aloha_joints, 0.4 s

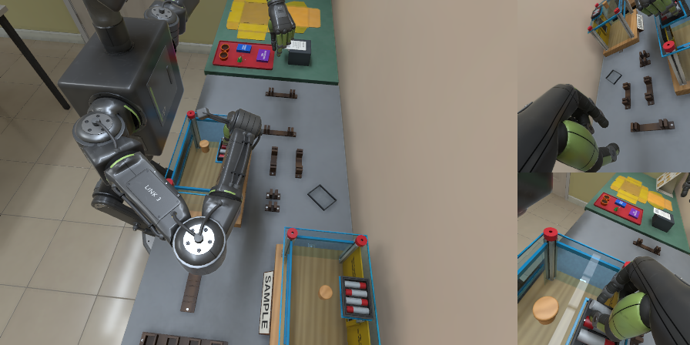R joints 82 42 -85 127 106 -57 -3, 261 -21 228, -31 1 -95, 3 100 0, 3, tips 17 34 124, 16 59 125, 7 45 63, -10 43 56, -22 42 51. L joints 76 86 -62 107 122 -73 -44, 392 333 312, 4 -8 -100, -42 90 -9, 13, tips 16 -27 124, 15 -66 125, 6 -43 74, -10 -40 66, -22 -39 59. Torso joints 447. Base. Camera 393 -574 892, -3 55 -83, 100 9 3
[1.329, 1.497, -1.074, 1.872, 2.132, -1.277, -0.771, 0.13, 0.016, -0.027, 0.124, 0.015, -0.066, 0.125, 0.006, -0.043, 0.074, -0.010, -0.040, 0.066, -0.022, -0.039, 0.059, 1.437, 0.741, -1.484, 2.225, 1.843, -0.997, -0.056, 0.03, 0.017, 0.034, 0.124, 0.016, 0.059, 0.125, 0.007, 0.045, 0.063, -0.010, 0.043, 0.056, -0.022, 0.042, 0.051, 0.447, 0.000, 0.000, 0.000]

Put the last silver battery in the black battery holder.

[1.327, 1.501, -1.076, 1.875, 2.133, -1.273, -0.774, 0.13, 0.015, -0.027, 0.124, 0.015, -0.066, 0.125, 0.006, -0.043, 0.074, -0.010, -0.040, 0.066, -0.022, -0.039, 0.059, 1.458, 0.743, -1.510, 2.224, 1.850, -0.979, -0.063, 0.08, 0.015, 0.030, 0.124, 0.015, 0.063, 0.125, 0.007, 0.044, 0.068, -0.010, 0.040, 0.059, -0.022, 0.041, 0.054, 0.448, 0.000, 0.000, 0.000]
